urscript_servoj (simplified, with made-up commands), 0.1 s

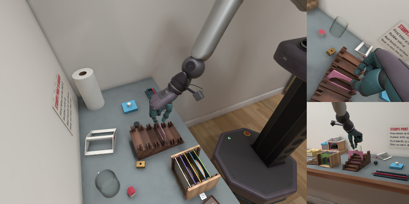R joints 22 60 26 93 33 -13 -57, 663 -2 141, 9 1 -100, 99 9 9, 5, tips 15 33 124, 15 61 126, 7 44 74, -10 41 66, -21 39 60. Torso joints 764. Base. Camera 752 406 628, -12 -72 -68, -97 23 -7
servoj([0.3900, 1.0442, 0.4490, 1.6168, 0.5826, -0.2290, -0.9980])
rq_move(243)
set_thumb([0.015, 0.033, 0.124])
set_index([0.015, 0.061, 0.126])
set_middle([0.007, 0.044, 0.074])
set_ring([-0.010, 0.041, 0.066])
set_little([-0.021, 0.039, 0.060])
set_torso([0.764])
set_base([0.000, 0.000, 0.0000])

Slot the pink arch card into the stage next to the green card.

servoj([0.3958, 1.0528, 0.4500, 1.6049, 0.5715, -0.2179, -1.0029])
set_ring([-0.010, 0.041, 0.065])
set_base([0.000, 0.000, -0.0002])
